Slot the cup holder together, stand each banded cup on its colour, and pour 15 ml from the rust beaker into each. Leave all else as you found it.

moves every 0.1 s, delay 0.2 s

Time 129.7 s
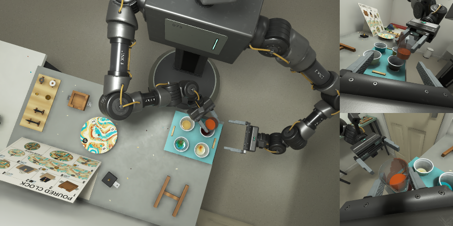C582 R548795271555550433422500437056e451734285 L563798263403514519519500598110e664752298

hold
hold
hold
hold
hold
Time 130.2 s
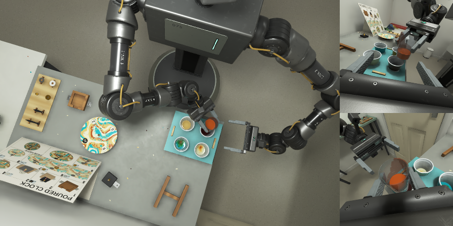C582 R548795271555550433422500437056e451734285 L563798263403514519519500598110e664752298

R500501503505500499500
R499502505510500498500
R494501507515500497500
R490501509517500496500
R486502511519501496500
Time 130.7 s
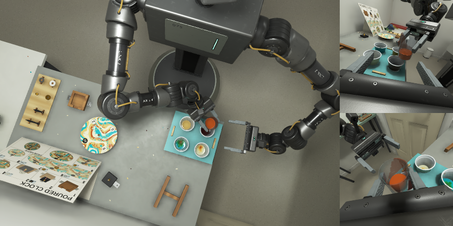C582 R548796272556555438423508437056e448737287 L564798263403514519519500598110e664752298

R484503513519500497500
R482506513519500497500
R480509512519500497500
R479510513519500496500
R479509513518500496500
